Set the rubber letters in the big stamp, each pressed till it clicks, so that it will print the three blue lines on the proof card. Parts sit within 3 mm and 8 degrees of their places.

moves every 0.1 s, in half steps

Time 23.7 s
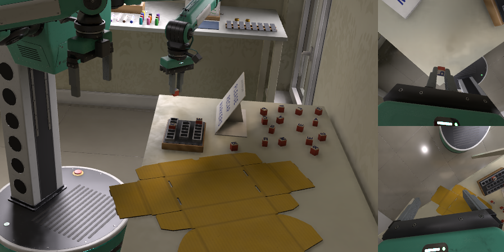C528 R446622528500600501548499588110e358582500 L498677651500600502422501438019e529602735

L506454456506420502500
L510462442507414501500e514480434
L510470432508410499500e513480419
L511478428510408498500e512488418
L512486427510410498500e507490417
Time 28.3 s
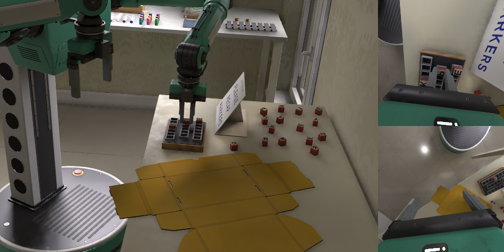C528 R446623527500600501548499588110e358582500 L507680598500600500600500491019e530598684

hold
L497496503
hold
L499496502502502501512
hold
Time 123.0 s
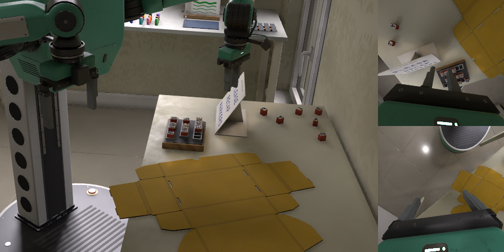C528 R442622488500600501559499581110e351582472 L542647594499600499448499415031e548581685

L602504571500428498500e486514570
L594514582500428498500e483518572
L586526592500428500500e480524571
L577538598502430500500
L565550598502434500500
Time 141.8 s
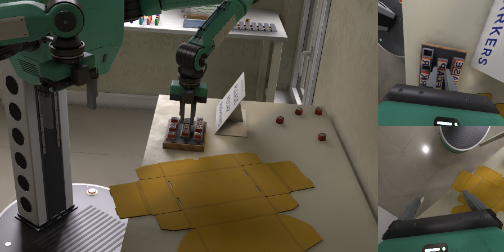C528 R441622488500600501559499581110e351581472 L507678593501600501600499492019e551586665

L497532507
L497540507
L497536507
L497512507e501500494
L497494507e497490496
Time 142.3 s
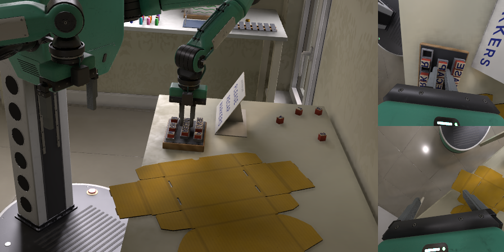C528 R442623487500600501559499581110e351581472 L507680593500600500600500492019e551587666

L497492507
L499492504
hold
hold
hold
L498498502
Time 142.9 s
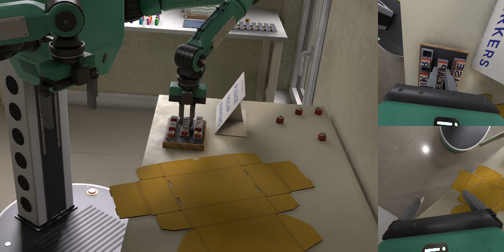C528 R442622488500600501559499581110e351582472 L507680594501600501600499492019e551586666

hold
hold
hold
L500496502500500500512
hold
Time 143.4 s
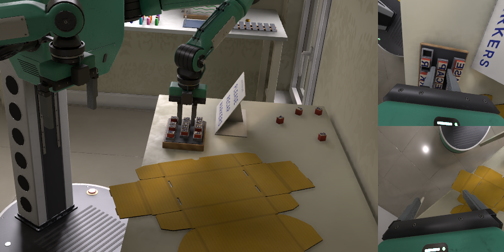C528 R442622488500600501559499581110e351581472 L507680594501600501600499492031e551586665

hold
hold
hold
L498478500
L500450500
L509428506498482500500
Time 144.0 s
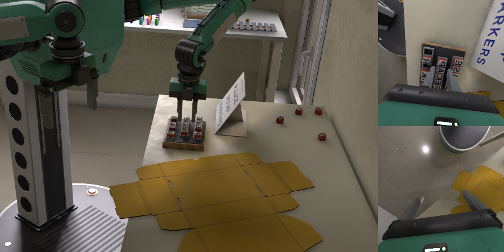C528 R442622488500600501559499581110e351582472 L507674594501600501600499492031e550583667

L523414514500460500500e486454547
L550410528500442498500
L578414539500426498500
L598432549500418500500
L609448553500418500500e477498596
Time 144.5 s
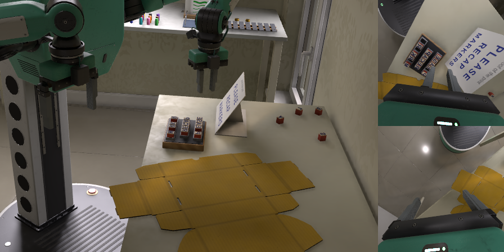C528 R441622488500600501559499581110e351582472 L524652602501600500587499549031e545575689

L616464554500420500500e478506579
L620476555500418498500e480514569
L620488555500420498500e483518554
L620496557500420498500e487518541
L622504557500420498500e491516530
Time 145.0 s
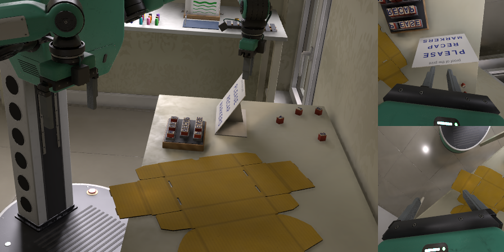C528 R442622488500600501559499581110e351582472 L557646617500600500528500596031e540579708

L622514557500422500500e495516519
L620526557500424500500e501520508
L618536556502424498500e508534501
L613552552502422498500
L607568550500424498500
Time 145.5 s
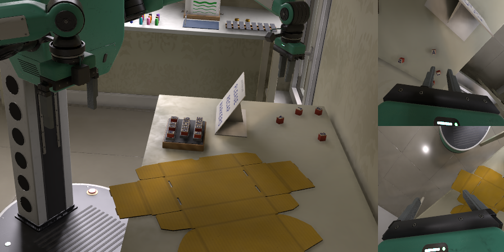C528 R442622488500600501559499581110e351582472 L589655633500600500454500589031e540586711

L589580541500434498500
L567592531502446498500
L540582517502466498500e515520471
L518566507
L504538499
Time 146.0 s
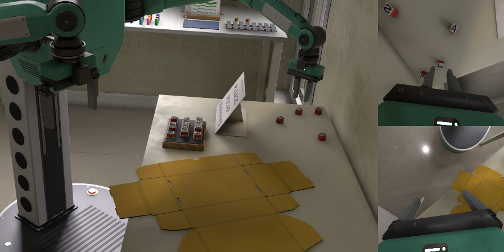C528 R442622488500600501559499581110e351582472 L606676641500600500422500562031e544593705

hold
L498500500500500498500
hold
L498500500
L498510498
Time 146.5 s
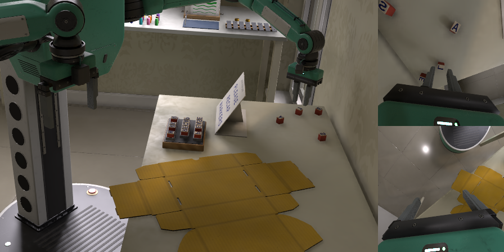C528 R442622488500600501559499581110e351582472 L606678640501600500422500563031e544594705

L497524494500498500500e505522493
L497530496500496500500e505526493
L498528500e505520493
L498514500
hold
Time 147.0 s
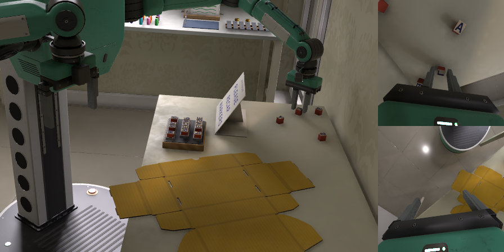C528 R442622488500600501559499581110e351581472 L605685640501600500421500561031e545598704

L498498500
L498498500500500500469
hold
L498498500
hold
hold
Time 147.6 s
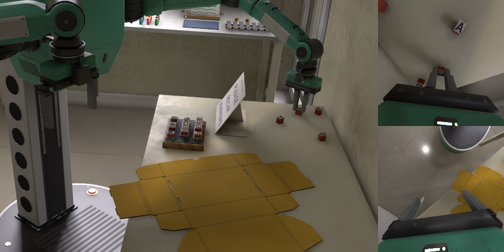C528 R442622488500600501559499581110e351581472 L605685640501600500421500561019e545598704

hold
hold
hold
L498496500
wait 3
L496472501
L495448497500506500500
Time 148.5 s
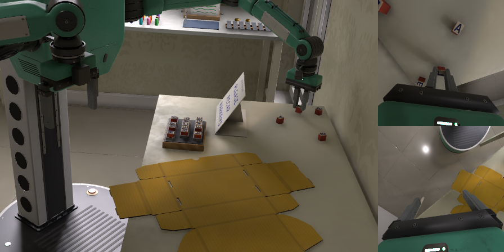C528 R442622488500600501559499581110e351581472 L605681640501600500421500562019e545598704

L487442476502530500500
L475448454504556501500e509478472
L460458428505570505500e514476455
L447466412503574506500e518482444
L436474404503576506500e517486440
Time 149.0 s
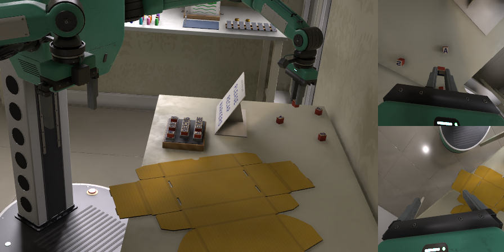C528 R442622488500600501559499581110e351581472 L595669622499600504468496595019e547592697

L428480405503574508500e517490436
L420484409503572508500e515492436
L415488414501572508500e512494441
L409490423500572510500e508492446
L402494430500572510500e508494442
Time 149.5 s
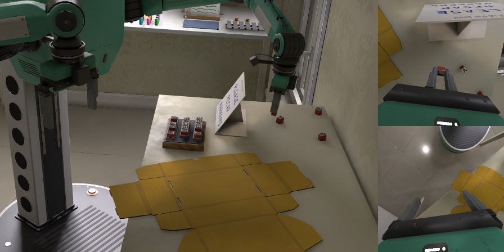C528 R442622488500600501559499581110e351582472 L572666598495600508538494592019e550589681

L397496437500572510500e506496444
L393498446500572510500
L388498455500570510500
L383502462498570513500
L381506471498570513500e502504453
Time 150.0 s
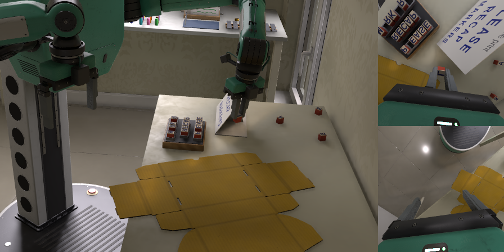C528 R442622488500600501559499581110e351582472 L542667584492599513589501546019e551589668

L383508481498568513500e499500451
L394510489498564513500
L408514495498556513500
L433518498498540511500
L457518500499526506500
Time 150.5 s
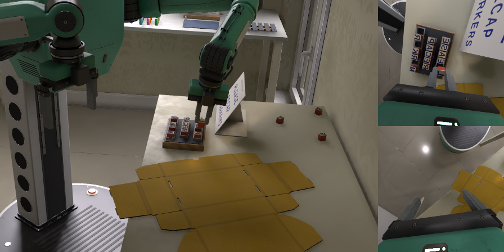C528 R441622488500600501559499581110e351582472 L517671581490598516599511496019e551591657

L480510502499512504500
hold
hold
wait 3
L500500502
L501500504
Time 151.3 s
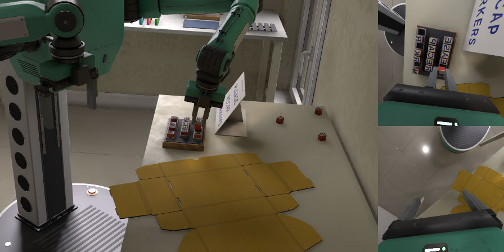C528 R442622488500600501559499581110e351582472 L516672581489598516599513493019e551593656

L501500504
hold
hold
L501514504500502500500
L501528506502502500500
L501524506
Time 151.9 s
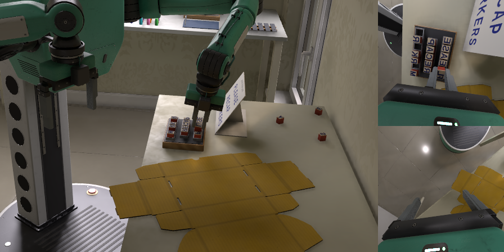C528 R441622488500600501559499581110e351582472 L516675581489598517599513493019e552595656

L500514502
L500506500
L502504500498500498500
L504506497493500493500e501496504
L504508497486500490500
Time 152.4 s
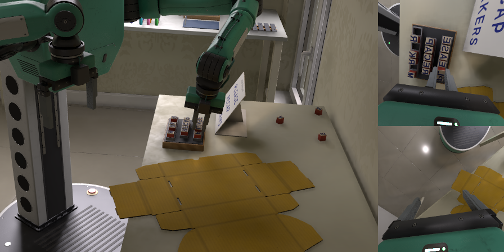C528 R441622488500600501559499581110e351582472 L516677581491598516599510492019e552595656

L500512502479500486500
L497510507477500484500
L495520507484500489500
L497530507
L497538507e501516494
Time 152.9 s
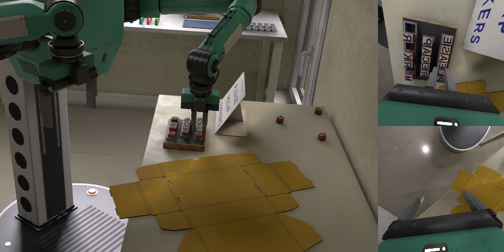C528 R441622488500600501559499581110e351581472 L516679581502600500600498492019e552595661

L497538507
L497522507
L497502507
L497498507
hold
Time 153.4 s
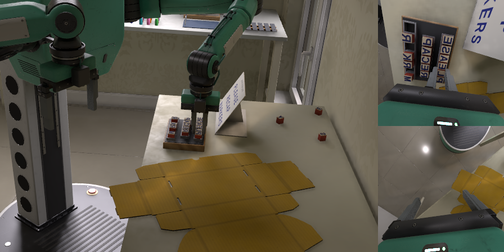C528 R442623487500600501559499581110e351582472 L516680581502600500600498492019e552595661

hold
hold
L497498505
L497498505502502502512
hold
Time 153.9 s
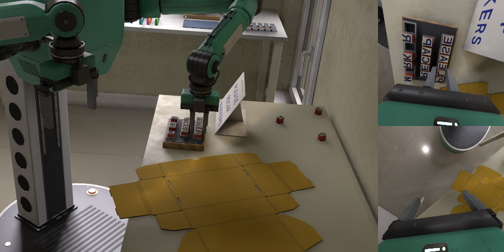C528 R442622488500600501559499581110e351581472 L516679582501600501600499491031e552595661

hold
hold
L500494500
L500474500
L506452501500498500500
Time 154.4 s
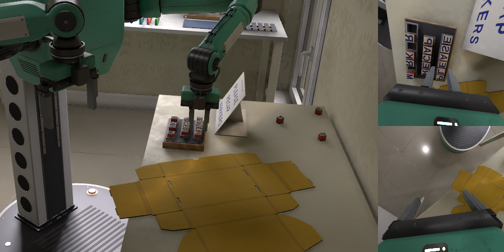C528 R442622488500600501559499581110e351581472 L516676581501600501600499491031e552594661

L538450497500488500500
L576460492500478500500e498482525
L613474496500472500500e497486529
L635482504500470500500
L642488523500470498500
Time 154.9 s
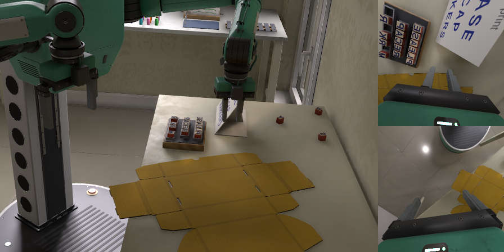C528 R442622488500600501559499581110e351582472 L544667581500600501599500514031e551590669

L638494542498470498500
L628502564498470498500e498512553
L617508582500472498500e494508558
L602512599500472498500e490512569
L587518610500472498500e486520578
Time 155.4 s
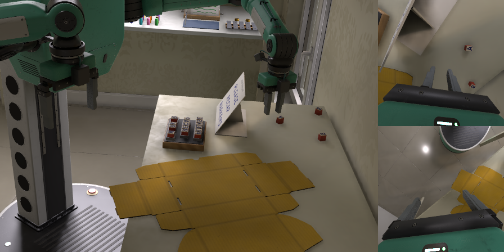C528 R442622488500600501559499581110e351582472 L576669603500600501591500541031e550593687

L567524610500476500500e484520570
L546530597500480500500e484514558
L529534568500486498500e489516539
L513532540502492498500
L505518517502496500500
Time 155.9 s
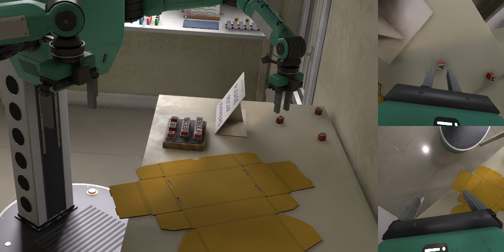C528 R442622488500600501559499581110e351582472 L586678622500600501584499554031e546597701

L501504504
hold
hold
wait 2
L498498498
hold
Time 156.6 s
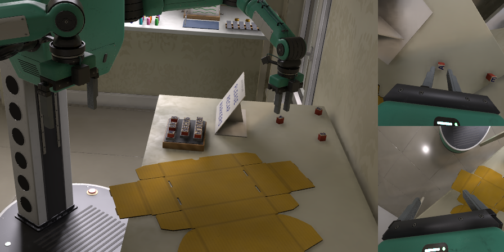C528 R442622488500600501559499581110e351582472 L586678622500600501584499554031e546598701

hold
hold
L497514505
L495528507
L497530505
L498524502498500498500
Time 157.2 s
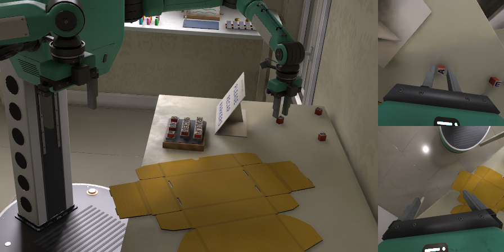C528 R442622488500600501559499581110e351582472 L586683623500600501584499554031e546600701

L498514500
hold
hold
L498496500500500500469
hold
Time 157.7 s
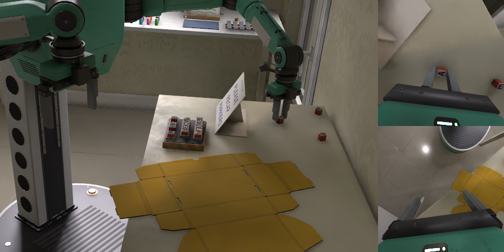C528 R442622488500600501559499581110e351582472 L586685622501600500584499554019e546600702

hold
hold
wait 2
L500474502
L498450498500504500500
L492446479500534498500e502476489
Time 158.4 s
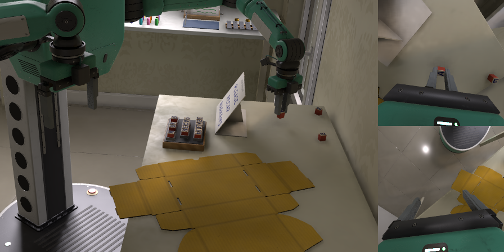C528 R442622488500600501559499581110e351582472 L585678622501600500587499550019e546599702

L486452456498568498500
L475462431498584498500
L468472416499586496500
L461478410499586494500e518486432
L455480409497588494500e516486430
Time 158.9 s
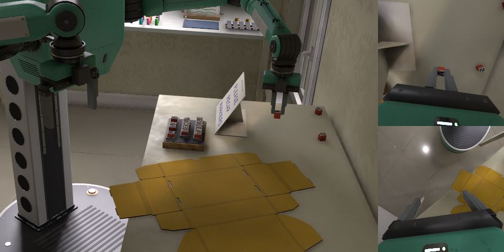C528 R442622488500600501559499581110e351582472 L578670600503600498596496472019e549595690

L448482414497588494500e512490435
L443486419499588492500
L437488424501590492500
L431492433501590492500
L426492442501590492500e503494451
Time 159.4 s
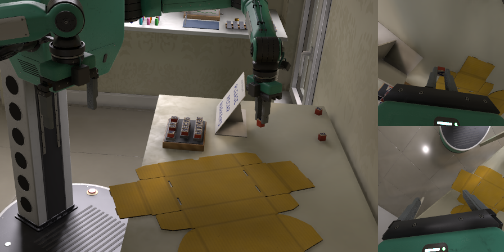C528 R442622488500600501559499581110e351582472 L561667579506600494540492409019e552593674

L420492452501590492500e501492451
L414494463502590491500e501494459
L410498474502590489500e499496464
L406498485502590489500e499494470
L402500496502588489500e497492474
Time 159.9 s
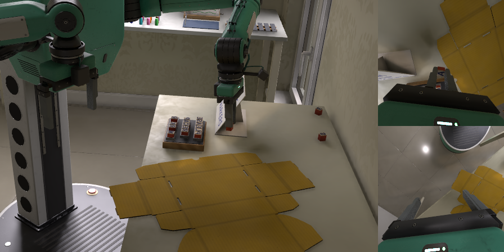C528 R442622488500600501559499581110e351582472 L536666570509599490455495411019e552590664

L399502506504586489500e497492474
L399504514504586489500e497494474
L396506523506584489500e497492472
L398508531506582487500e497494472
L408510533504578489500e495494472
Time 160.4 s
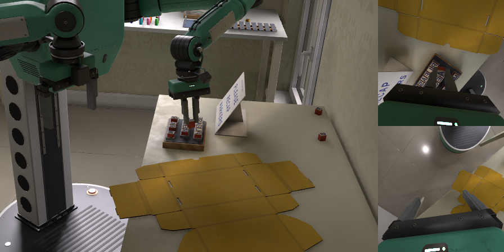C528 R441622488500600501559499581110e351582472 L508668575512598486404508472019e551588657

L421512533504570491500e495494472
L440516529504552491500e497502474
L461518521503532493500
L480510512502516498500
L495502505
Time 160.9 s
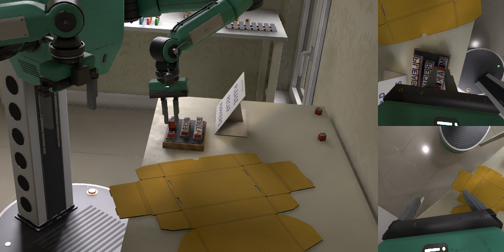C528 R442622488500600501559499581110e351582472 L496672580513598485401514507019e550588651

hold
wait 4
L501500504
hold
hold
hold
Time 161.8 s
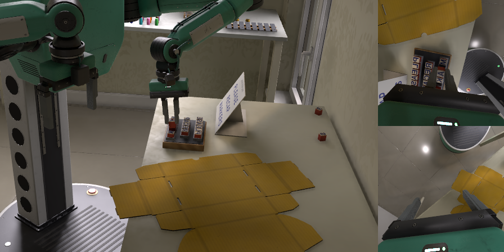C528 R442622488500600501559499581110e351582472 L496672580512598485401514507019e550588651

L500512498498500500500
L499526496496500501500
L500524498
L498514502
L497506505
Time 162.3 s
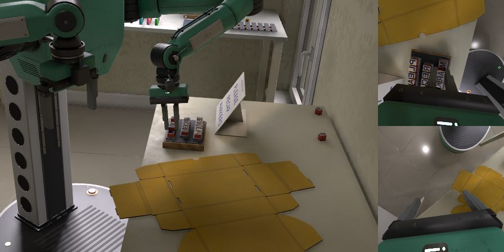C528 R442622488500600501559499581110e351582472 L496677579512598484401513507019e550591651

hold
L495504507507500505500
L495506507514502512500
L497512505521502516500
L500518502524500518500
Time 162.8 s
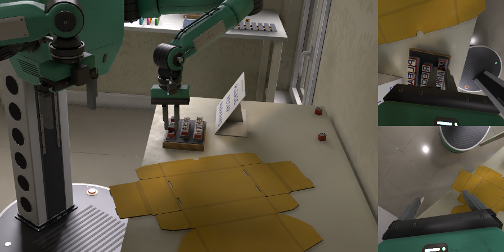C528 R441622488500600501559499581110e351582472 L496677580506599492401507508019e550591650

L500530502515500514500
L498544502505500507500
L498550502
L499552504
L499536504
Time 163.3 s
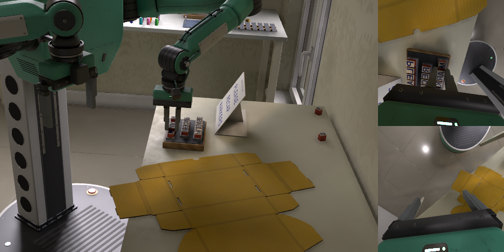C528 R441622488500600500559499581110e351581472 L496677579501600498400501509019e550592649

L499520504e499506494
L499516504
hold
hold
hold
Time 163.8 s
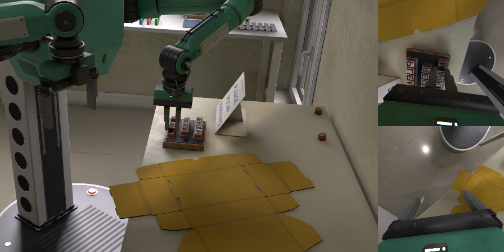C528 R441622488500600501559499581110e351582472 L496677579500600499400500508019e550591649

L499500504
L499484504500500500500
L498476502493500507500
L498474502484500515500
L499480504481500518500
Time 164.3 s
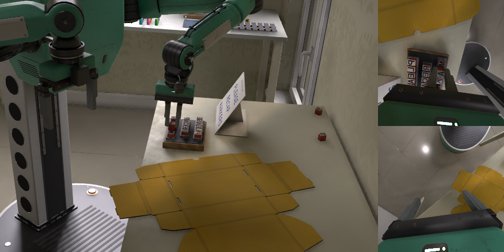C528 R441622487500600501559499581110e351582472 L496673579494600493400495508019e551591655

L501488504483500517500
L500494502490500510500
hold
hold
L498498502500500500500
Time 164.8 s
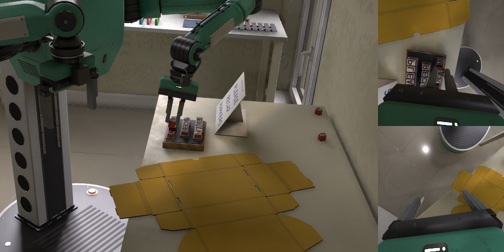C528 R441622488500600501559499581110e351582472 L496671579486598485401488509019e552594663

L500502502
L500516502
L498528500500500502500
L496526501
L498516502e501502496
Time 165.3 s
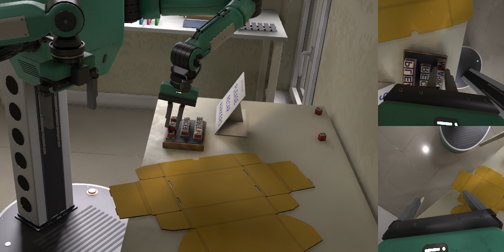C528 R442622488500600501559499581110e351582472 L496676579485598486401486509019e552597662

L501506504e500498498
L503502506500500498500
L503502506505500493500
L503504504512498488500
L500506500517498483500
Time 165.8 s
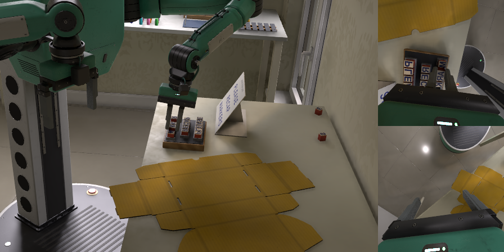C528 R442622488500600501559499581110e351581472 L496677580490599489401491508019e552595658

L498506498521500480500
L498506498514500485500
hold
hold
hold
